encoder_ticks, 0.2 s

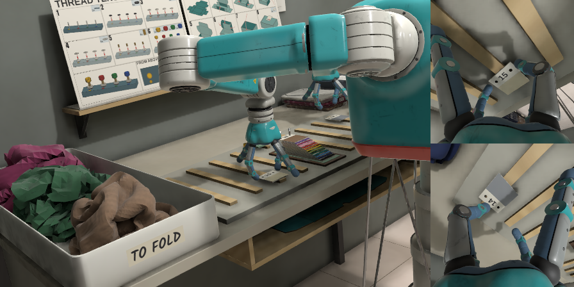R joints 67 74 -71 100 89 -79 -38, 465 -376 75, 0 0 -100, 21 98 0, 57, tips 0 -35 123, 97 0 108, 0 35 123, -94 0 110. L joints 83 45 -91 115 -99 72 -13, 373 127 33, 0 -1 -100, -21 -98 1, 58, tips 0 35 123, 96 0 109, 0 -36 123, -95 0 110. Torso joints 415. Base. Camera -318 1101 456, 63 -73 -27, -77 -62 -13
2808,2889,1243,3181,3064,1148,1613,57,0,-35,123,97,0,108,0,35,123,-94,0,110,2994,2555,1017,3361,925,2862,1898,58,0,35,123,96,0,109,0,-36,123,-95,0,110,415,0,0,2048

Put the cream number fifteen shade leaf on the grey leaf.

2784,2899,1242,3149,3060,1168,1567,57,0,-36,123,97,0,108,0,36,123,-96,0,109,2994,2556,1017,3361,925,2862,1898,58,0,35,124,96,0,108,0,-36,123,-96,0,109,415,0,0,2048
